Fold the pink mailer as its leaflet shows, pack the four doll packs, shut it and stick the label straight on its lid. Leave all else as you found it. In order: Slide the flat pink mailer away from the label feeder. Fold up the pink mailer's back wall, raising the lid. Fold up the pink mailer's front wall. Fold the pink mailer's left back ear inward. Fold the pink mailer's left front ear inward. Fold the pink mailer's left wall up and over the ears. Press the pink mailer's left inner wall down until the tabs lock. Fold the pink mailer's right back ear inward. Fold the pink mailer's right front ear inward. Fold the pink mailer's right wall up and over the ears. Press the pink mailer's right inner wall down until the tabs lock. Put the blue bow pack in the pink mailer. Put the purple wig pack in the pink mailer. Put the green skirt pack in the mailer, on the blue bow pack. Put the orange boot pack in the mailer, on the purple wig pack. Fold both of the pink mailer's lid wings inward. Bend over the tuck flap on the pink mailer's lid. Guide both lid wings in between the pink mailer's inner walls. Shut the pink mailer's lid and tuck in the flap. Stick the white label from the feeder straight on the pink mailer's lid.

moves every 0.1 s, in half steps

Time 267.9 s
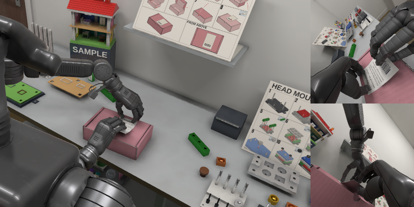C536 R487675449553533578513406531017t515529624i521561625m504561626r488561622l472564610e515696349 L496679469509598518406502535033t514477625i521430625m504428625r488428621l473426609e398625449

Rt501501501
R498498495 Lt502500500
Rt501503500
R498498495t501503500 Li500494501
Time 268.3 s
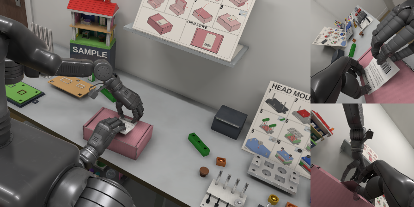C536 R487676448553533578513406531017t515529625i521561625m504561626r488561622l472564610e515696349 L497679469508598518406501535033t515477625i521429625m504428625r488428621l473426609e398625449

Rt501504499
R498498495 Lt502500500
R499498493t500504499
R497496492 Li500494502
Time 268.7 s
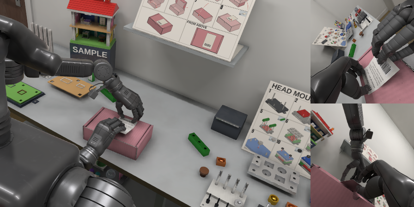C536 R487676448553533578513406531015t516531625i521561625m504561626r488561622l472564610e515696349 L497679469509598518406502535034t515477624i521429625m504428625r488428621l473426609e398625449

Rt500504499
Lt502501500
Rt499504499 Li500493501
Rt499500500 Li500492501
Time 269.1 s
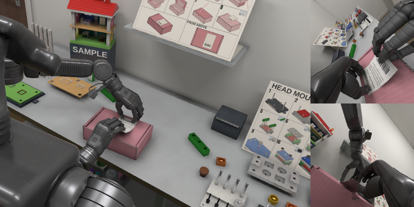C536 R486675447553533578513406530012t516534624i521561625m504561626r488561622l472564610e515696348 L497679469509598518407502535033t515478624i521430626m504428625r488428621l473426609e398625449

hold
hold
R502500501 Li500492501
R503502504t500499500 Li500491501
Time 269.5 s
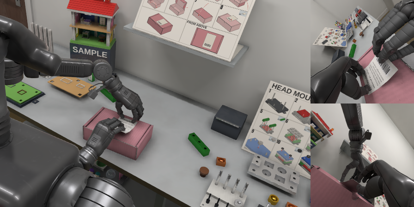C536 R486675447553533578513406531013t515533624i521561625m504561626r488561622l472564610e515696348 L496679469509598518407502535033t515478624i521430625m504428625r488428621l473426609e398625449

hold
Lt502501501i501491501
hold
hold
R497498492
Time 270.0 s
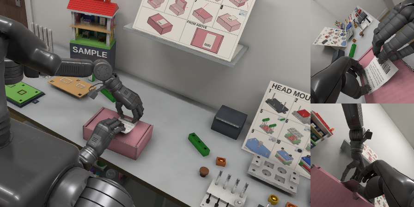C536 R486676447553533578513406531014t515532624i521561625m504561626r488561622l472564610e515696348 L496679469509598518406502535034t516477624i521428626m504428625r488428621l473426609e398625449

R493496481e501500494 L501514498t501504501i501491501m500498500r500498500l500498500
R489494466e501502485 L499498497
R489492457t500497500i500503500m500503500r500503500l500503500e501504479 L497482492t501505500
R506486450t500492500i500509500m500509500r500509500l501509500e515504469 L486476465t500504500i500494500
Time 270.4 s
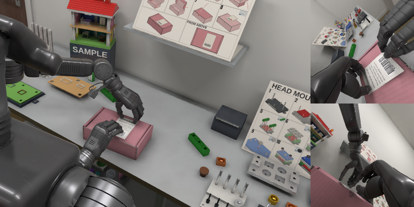C536 R485675442553533578514406531014t515532624i521562625m504561626r488562622l472564610e515697346 L496679469508598518406501535042t516480625i522420626m504427625r488426621l473424609e397624449

R529476448t500486500i500514500m500514500r500513500l500511500e533496463 L476480438t499500499i499503499
R557470445t500483500i500517500m500515500r500516500l500513500e555488453 L476502442i499507499
R576468447t500482500i500518500m500517500r500513500l500518499e571480449 L489520468
R589470456t500484500i500515500m500515500r500514500e579472449 L498530490t499499500i500504500
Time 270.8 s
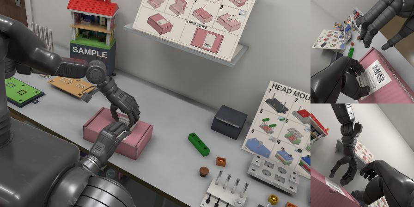C536 R494670432552533579513406531050t515514624i521580625m504579626r488579622l472580610e525695337 L493678460508598518406501535040t516480624i521425625m504426625r488426621l473424609e392621449

R596474466r500511500e581464450 L501522498t499501500i500499500m500498500r500498500l500498500
R596474470t500495500l501503500e581456450 L500494500i500498500
R593478471e579450451 L496478494t500502500
R579480478e564454459 L488474465
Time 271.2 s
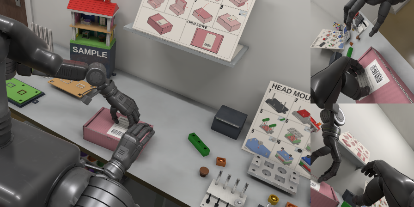C536 R512665426552533579514406531069t515504624i521589625m504589626r488589622l473590609e541687327 L493679460508598518406501535041t515481624i521425625m504425625r488424621l473423609e392622449

R559484484l500502499e548462470 L475482437t500501500
R529490490e523478484 L476504442
L486520469
R500500500 L496526494
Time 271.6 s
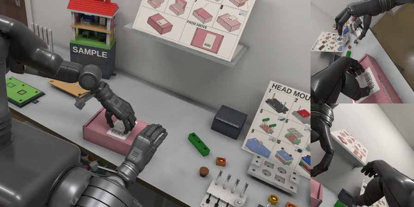C536 R520663424552533579513406530069t515504624i521589625m504589626r488589622l473588609e548682323 L490678451508598518406501535042t515482624i521424625m504424625r488424621l473422609e387619449

Rl499503499 L498524499
L500512500
L497508501t500501500i500497500m500498500r500498500l500498500
L497492501t500502500
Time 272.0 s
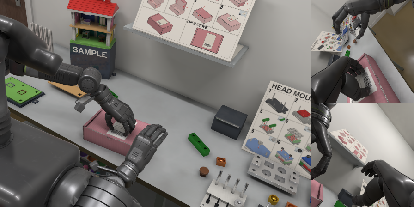C536 R520663424553533578513406530069t515504624i521589625m504589626r488589622l473589609e548682323 L490680450508598518406502535043t515482624i521425625m504424625r488424621l473422609e388620449

L497476501
L498474499i500497501
Li500500501
Li500501500
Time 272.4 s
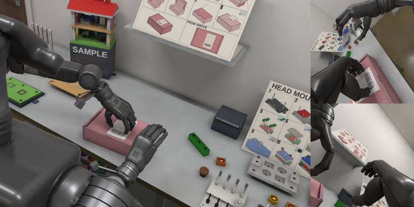C536 R520663424553533578514406531069t515504624i521589625m504589626r488589622l473589609e548682323 L489677451508598518406501535047t515484624i521421626m504423625r488422621l473421609e387619449

L498496499
hold
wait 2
R495496496 L497498501
hold
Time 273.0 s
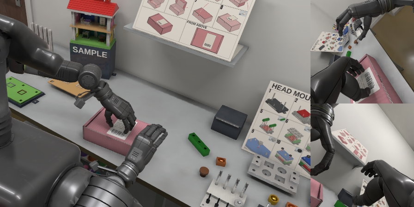C536 R520663424553533578513406531069t515504624i521589625m504589626r488589622l473589609e547682323 L489677451508598518406501535046t515484624i521423625m504423625r488422621l473421609e387619449

hold
hold
L485470504t500503500i500497500m500497500r500497500l500497500e483480499
L466442511t500508500i500491500m500491500r500491500l500491500e466468497
L434432522t500511500i500488500m500489500r500488500l500489499e433466492
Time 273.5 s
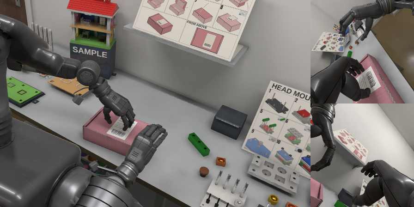C536 R520663424553533578514406531069t515504624i521589625m504589626r488589622l473589609e547682323 L488674452508598518406501535049t515485624i521422625m504421625r488421621l473419610e384616449

L408448531m500491500
L388464540
L382474544
L382482544l500499500e399508470
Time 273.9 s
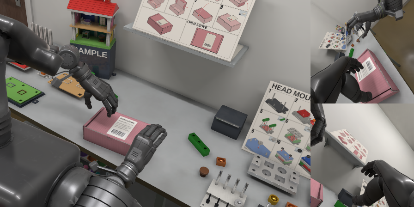C536 R520663424553533578513406531069t515504624i521589625m504589626r488589622l473589609e547682323 L467664459508598518406501535069t514495624i521411625m504411625r488410621l473409609e366615446

L387482542e412502467
L407484533
L431486525
L461494512
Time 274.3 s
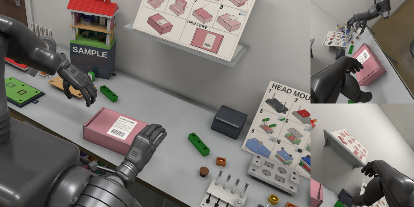C536 R520663424553533578513406531069t515504624i521589625m504589626r488589622l473589609e547682323 L449661466509598518406502535070t514496624i521411625m504411625r488410621l473408608e352616440

hold
hold
hold
hold
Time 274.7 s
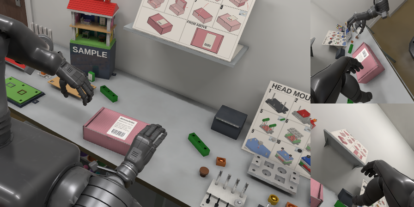C536 R520663424553533578513406531069t515504624i521589625m504589626r488589622l473589609e547682323 L447661467508598518406501535070t514496624i521411625m504411625r488410621l473408608e350616439

hold
L501500498
L503500499
hold
hold
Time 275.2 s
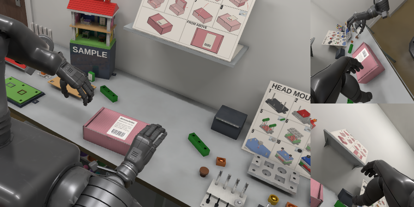C536 R520663424553533578513406531069t515504624i521589625m504589626r488589622l473589609e547682323 L447661467508598518406501535070t514496624i521411625m504411625r488410621l473408608e351616439

hold
hold
hold
hold
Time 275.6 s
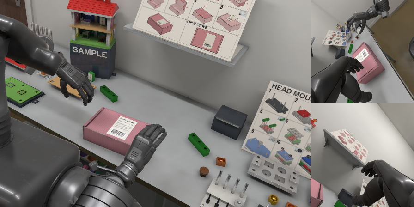C536 R520663424553533578513406531069t515504624i521589625m504589626r488589622l473589609e547682323 L447661467508598518406501535070t514496624i521411625m504411625r488410621l473408608e351616439

hold
hold
hold
hold
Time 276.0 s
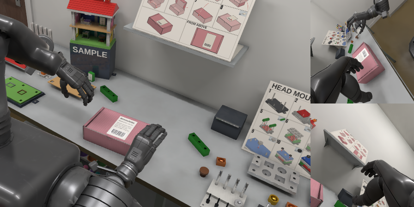C536 R520663424553533578513406531069t515504624i521589625m504589626r488589622l473589609e547682323 L447661467508598518406501535070t514496624i521411625m504411625r488410621l473408608e351616439

done
